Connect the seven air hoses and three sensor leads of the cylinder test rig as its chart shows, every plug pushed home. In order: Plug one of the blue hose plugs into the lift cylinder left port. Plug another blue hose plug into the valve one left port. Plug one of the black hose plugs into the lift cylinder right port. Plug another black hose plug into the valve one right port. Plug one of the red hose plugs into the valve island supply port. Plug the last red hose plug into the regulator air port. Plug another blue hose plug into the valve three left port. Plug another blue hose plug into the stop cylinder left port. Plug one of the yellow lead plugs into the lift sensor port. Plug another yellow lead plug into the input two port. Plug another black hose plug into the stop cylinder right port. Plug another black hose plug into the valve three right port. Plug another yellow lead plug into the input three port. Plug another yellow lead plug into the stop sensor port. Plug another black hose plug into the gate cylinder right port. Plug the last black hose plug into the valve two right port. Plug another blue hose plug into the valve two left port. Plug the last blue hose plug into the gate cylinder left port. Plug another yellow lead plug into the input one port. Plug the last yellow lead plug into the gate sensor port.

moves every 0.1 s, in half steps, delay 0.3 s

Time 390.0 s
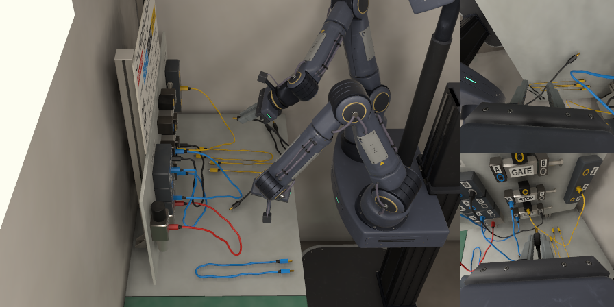C545 R508788580426566515515494599013e591721633 L533839545507582557402493521039e575729524

R497430510496498502500 L495516532512488502500
R500438503496498499500 L496514527510490500500
R503442500494496498500 L496514525510492500500
R504450501495496496500 L497510523508492499500
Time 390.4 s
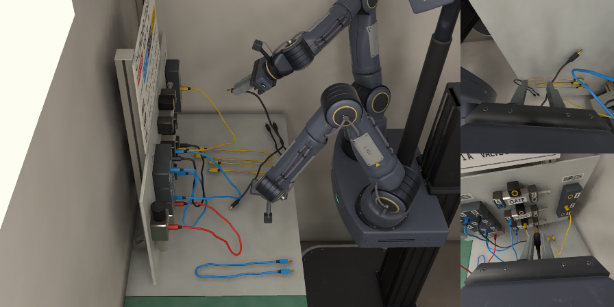C545 R504769588426565514516497599013e599721639 L531843552503577563401493513039e570731524

R504462501497496497500 L499510520507492501500
R503478500 L499506514506494502500
R501490498498500499500 L498506512504496501500
R501496498 L499502507503498500500
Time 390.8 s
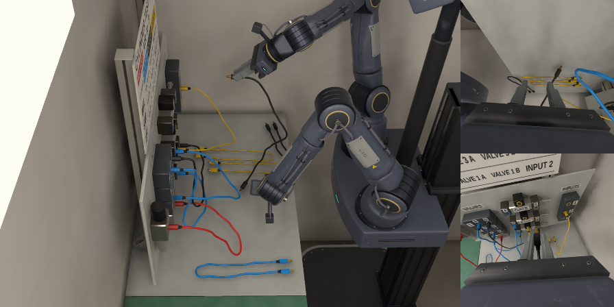C545 R504757589426567510513500599013e601721640 L530846558498573569400493506039e567734524

L501500506
L503500503502500501500
hold
hold
